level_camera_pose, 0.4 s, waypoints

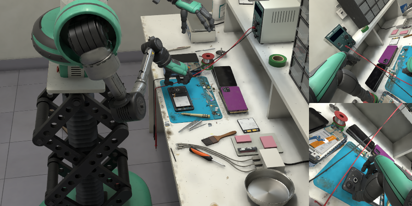R 81 1094 1657, 1 100 0, 98 -1 18, 21, tips 17 21 108, 17 72 109, 6 44 74, -10 40 66, -21 39 60. L 157 914 1783, 27 95 -15, -84 31 46, 96, tips 15 12 123, 21 -106 124, 4 -106 125, -13 -107 122, -28 -104 102. Base. Camera 1888, -1 58 81, 100 1 0
R520774664501600500598499518021t500500500i500500500m500500500r500500500l500500500 L539728696527595485416531546096t500500500i500500500m500500500r500500500l500500500 B500500500

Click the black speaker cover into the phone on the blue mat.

R520769664501600500598499519021t500501499i500500499m500500499r500500499l500500499 L539728696527595486417531546096
